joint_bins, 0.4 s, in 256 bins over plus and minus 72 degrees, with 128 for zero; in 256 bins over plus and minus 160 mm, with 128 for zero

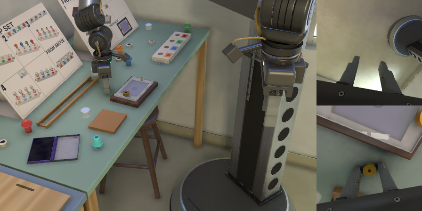R joints 66 48 -112 102 -53 -23 -18, 393 -348 15, 0 0 -100, 40 92 0, 35. L joints -36 122 32 130 -67 14 109, 382 418 351, 0 0 -100, -68 -74 0, 40. Torso joints 834. Base. Camera 866 804 781, -43 -70 -57, -84 54 -3

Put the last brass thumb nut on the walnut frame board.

129 129 128 129 127 128 129 0 128 128 128 128 128 128 128 92 128 128 128 128
